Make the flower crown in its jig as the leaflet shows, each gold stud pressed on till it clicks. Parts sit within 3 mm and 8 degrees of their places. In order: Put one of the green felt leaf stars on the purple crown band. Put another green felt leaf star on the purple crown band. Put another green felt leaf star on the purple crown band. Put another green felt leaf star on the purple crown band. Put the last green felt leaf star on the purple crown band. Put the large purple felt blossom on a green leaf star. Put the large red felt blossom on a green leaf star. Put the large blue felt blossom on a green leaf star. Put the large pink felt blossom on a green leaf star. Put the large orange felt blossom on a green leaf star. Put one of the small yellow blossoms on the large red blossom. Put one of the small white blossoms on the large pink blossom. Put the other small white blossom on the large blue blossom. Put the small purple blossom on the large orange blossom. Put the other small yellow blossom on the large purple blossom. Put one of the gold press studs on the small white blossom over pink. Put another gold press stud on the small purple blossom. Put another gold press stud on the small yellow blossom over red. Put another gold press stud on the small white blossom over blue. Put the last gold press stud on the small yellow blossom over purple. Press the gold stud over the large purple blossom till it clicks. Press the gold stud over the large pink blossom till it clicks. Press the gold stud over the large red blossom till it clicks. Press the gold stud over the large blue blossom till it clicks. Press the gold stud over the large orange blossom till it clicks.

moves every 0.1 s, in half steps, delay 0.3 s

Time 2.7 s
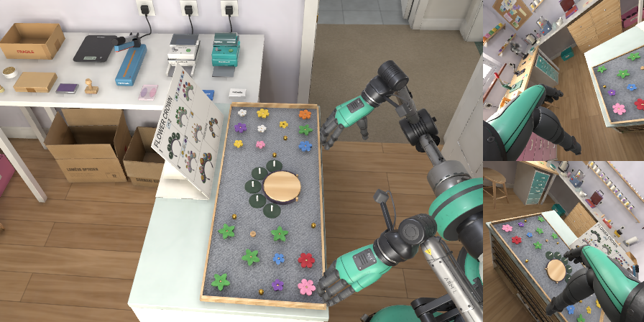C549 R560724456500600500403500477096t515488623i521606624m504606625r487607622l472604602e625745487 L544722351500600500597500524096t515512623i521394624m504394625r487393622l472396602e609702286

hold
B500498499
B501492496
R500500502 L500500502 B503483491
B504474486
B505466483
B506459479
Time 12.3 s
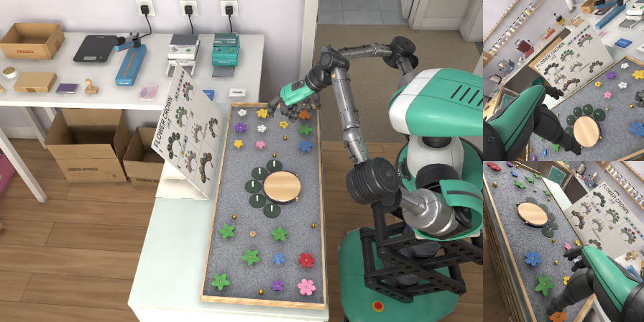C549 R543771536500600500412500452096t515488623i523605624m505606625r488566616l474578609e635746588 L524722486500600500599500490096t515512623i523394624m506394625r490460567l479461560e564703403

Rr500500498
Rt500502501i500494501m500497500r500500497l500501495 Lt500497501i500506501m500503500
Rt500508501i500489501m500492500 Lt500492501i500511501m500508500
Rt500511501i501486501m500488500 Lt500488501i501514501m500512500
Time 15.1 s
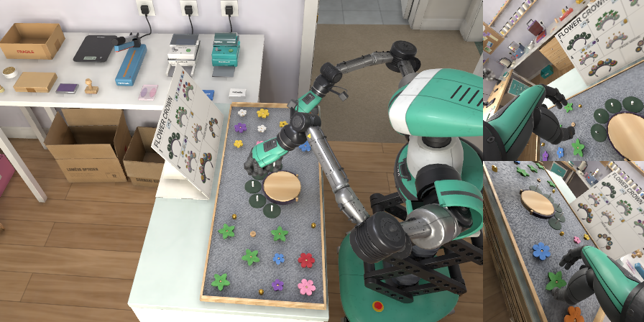C549 R543787535500600500412500452046t515516625i524577626m506577625r490540566l479539560e638751588 L501742444500600500600500506046t515484625i523423625m506423625r490460566l479461560e563716373

L449540407500490500500
L449542407500488500500
L451544409498488500500e513520475
L451546411498490502500
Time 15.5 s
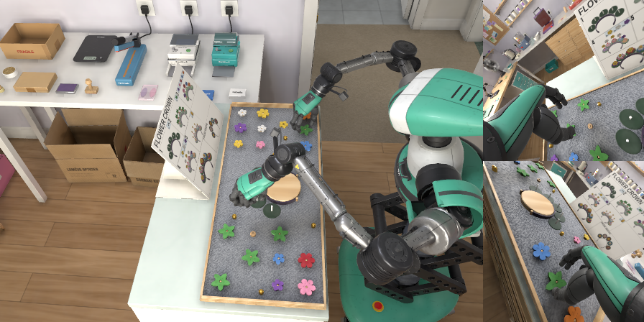C549 R543787535500600500412500452046t515516625i524577626m506577625r490540566l479539560e638751588 L490750424500600500599500514046t515484625i523423625m506423625r490460566l479461560e567723363

L453550412500490502500
L453558412500488500500
L455562418500488500500
L460566428500490502500
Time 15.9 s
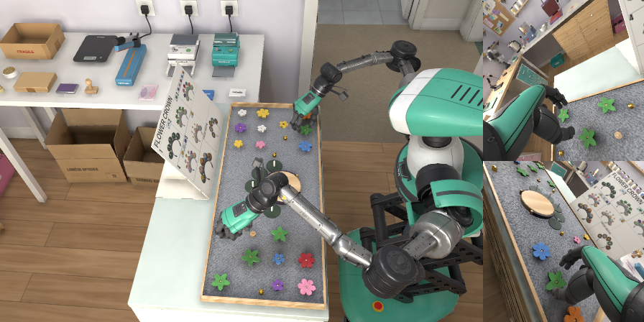C549 R543787535500600500412500452046t515516625i524577626m506577625r490540566l479539560e638751588 L479760405500600500598500522046t515484625i523423625m506423625r490460566l479461560e569728358

L469566442500492502500
L478564455498492500500e500514498
L484556471498494500500e498514500
L491546486500496502500e496512500
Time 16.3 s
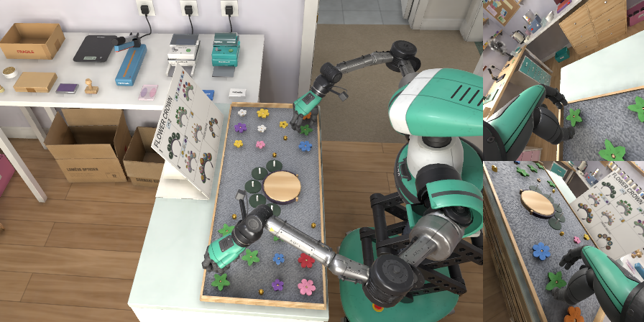C549 R543787535500600500412500452046t515516625i524577626m506577625r490540566l479539560e638751588 L470774388500600501595500530046t515484625i523423625m506423625r490460566l479461560e569735355

L498534494e498512498
L500520498
hold
hold
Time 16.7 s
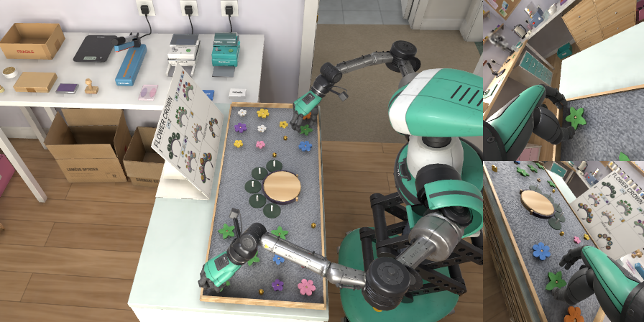C549 R543787535500600500412500452046t515516625i524577626m506577625r490540566l479539560e638751588 L467785383500600500594500533046t515484625i523423625m506423625r490460566l479461560e569738355

hold
hold
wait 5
L500500502
L500502506
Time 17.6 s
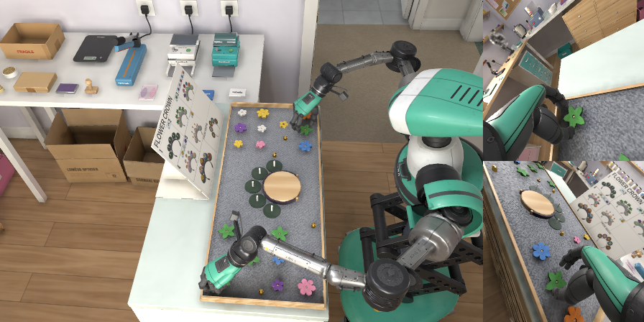C549 R543787535500600500412500452046t515516625i524577626m506577625r490540566l479539560e638751588 L467787383500600500594500533046t515484625i523423625m506423625r490460566l479461560e569739355

L498504508500498500500
L498508508
L498510506
L500510504
L500510502
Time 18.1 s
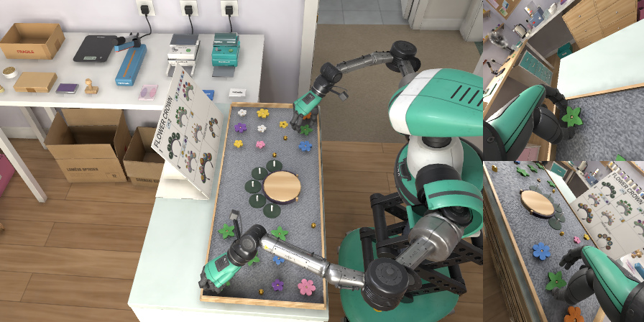C549 R543787535500600500412500452046t515516625i524577626m506577625r490540566l479539560e638751588 L467788384500600500594500534046t515484625i523423625m506423625r490460566l479461560e568739355

L500510500
L500510500
L500508500
hold
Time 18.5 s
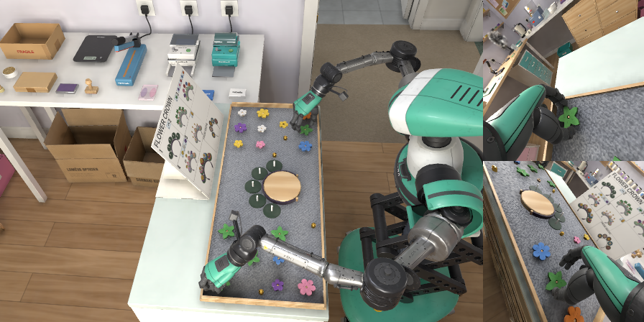C549 R543787535500600500412500452046t515516625i524577626m506577625r490540566l479539560e638751588 L467790385500600500594500534046t515484625i523423625m506423625r490460566l479461560e568740356

L500500500498500500500
hold
hold
hold
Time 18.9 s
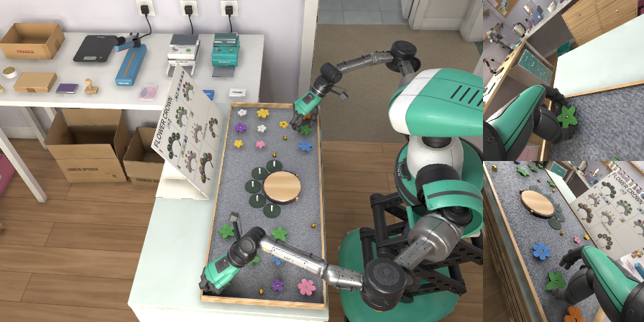C549 R543787535500600500412500452046t515516625i524577626m506577625r490540566l479539560e638751588 L467791385500600500594500534046t515484625i523423625m506423625r490460566l479461560e568741356

Lt500494500i500504500m500505500
L502500500
Li500504500m500505500
Lt500501500i500499500m500505500
Lt500498500i500501500m500501500
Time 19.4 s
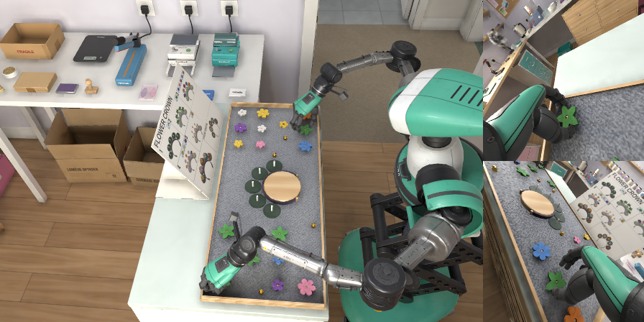C549 R543787535500600500412500452046t515516625i524577626m506577625r490540566l479539560e638751588 L467791385500600499594500534041t515481625i523425625m506426625r490460566l479461560e568740356

Lt501492499i500504500m500502499r500500498l500500498
Lt501488497i500506499m500503498r500500497l501500497
Lt501489498m500504498r500500497
L500492500t500490498i499506499m500506499r500500497l501499497
L500478500r500500497
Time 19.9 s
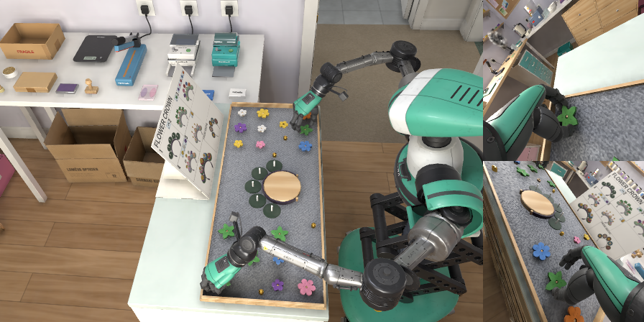C549 R543787535500600500412500452046t515516625i524577626m506577625r490540566l479539560e638751588 L467791385500600499594500534037t515479625i524426626m506428625r490460565l479461559e568741356

L507460510500506500500r500500497l500500498
L520444531500516500500i499506499r500500497l500500498
L535442556502524500500
L550460577502528498500r500499497l500499498e513482489
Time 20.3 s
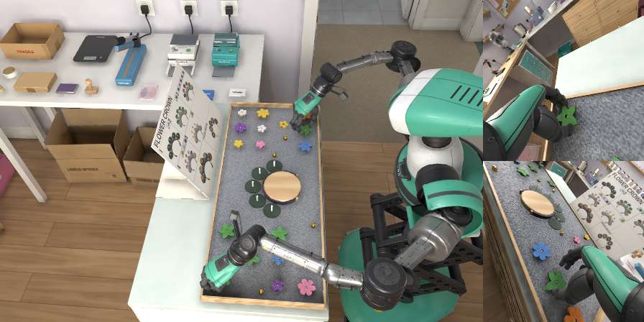C549 R543787535500600500412500452046t515516625i524577626m506577625r490540566l479539560e638751588 L467789385500600499594500534035t515478624i524426625m506429625r490460561l479460555e568740356

L559482591500532498500t501489498i499507499l500499498e513486489
L561494597500532500500t501487498m500506498e510496491
L561500597502532500500t502486497i499508499r499499498l500499499e504500496
L561498597502532498500l500499499e498498502
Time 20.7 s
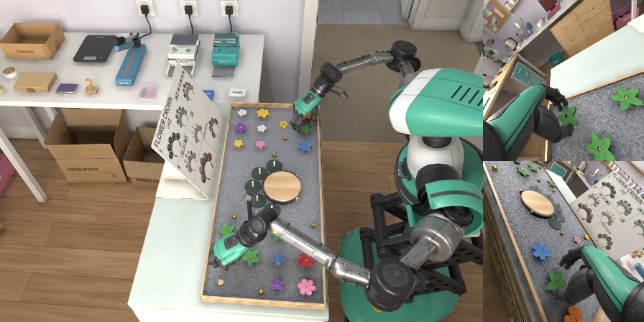C549 R543787535500600500412500452046t515516625i524577626m506577625r490540566l479539560e638751588 L475779398500600500599500516035t515478624i524426625m506429625r490459558l479460553e570737354

L563500597500532498500r499499499e494496506
L563498597500530500500i498509498r500498499e491490513
L559498593502530500500t501489498i498508499m501504499
L557500589502530498500t501488497i498509498m501505498
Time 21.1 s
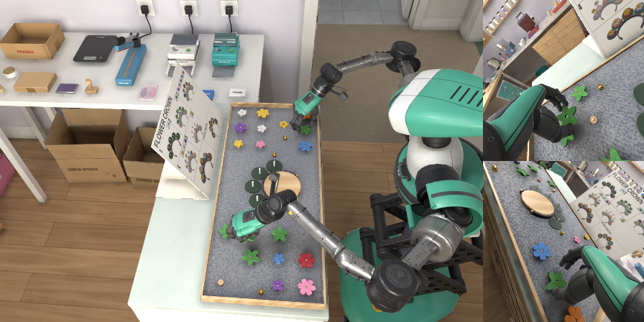C549 R543787535500600500412500452046t515516625i524577626m506577625r490540566l479539560e637751588 L488779418500600500600500493034t515477624i524426626m506430625r490458556l478458551e571736353

L550506579502526498500t501489498i499508499m500504499
L542508566502522500500t501491498i499507498m500503499
L533512548502516500500
L522518533500512498500
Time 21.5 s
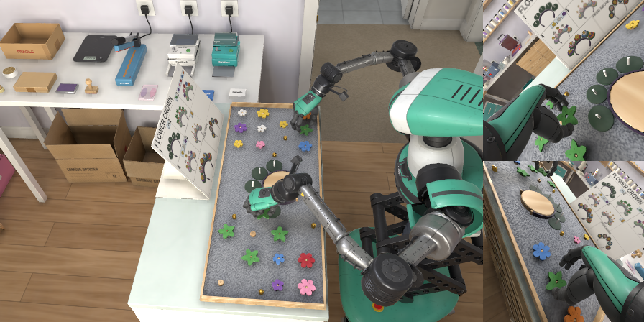C549 R543787535500600500412500452046t515516625i524577626m506577625r490540566l479539560e638750588 L501779438500600500596500471034t515477624i524426625m506430625r490457556l478458551e569735356

L511522517i498506499
L504520506500502500500e498500502
L502514502
hold
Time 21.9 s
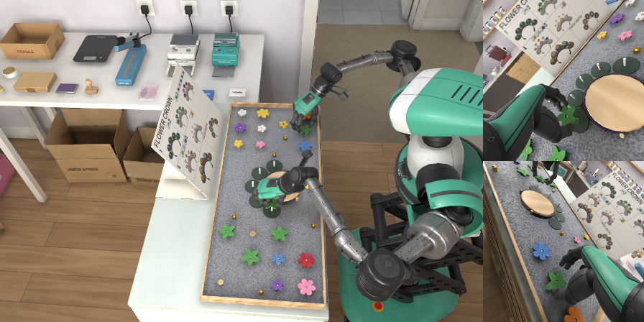C549 R543787535500600500412500452046t515516625i524577626m506577625r490540566l479539560e638750588 L507782447501600500592499461035t515478624i524426625m506430625r490457556l478458551e566736359

hold
hold
L500500498
hold
hold
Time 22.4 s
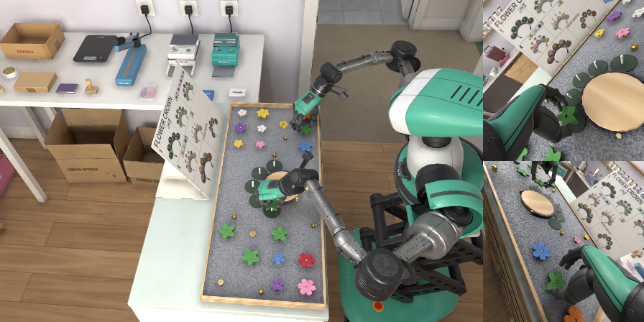C549 R543787535500600500412500452046t515516625i524577626m506577625r490540566l479539560e638751588 L508784448500600500592500461035t515478624i524426625m506430625r490457556l478458551e565736360

hold
L500500500
L502502498
L502506498
hold
L500504500
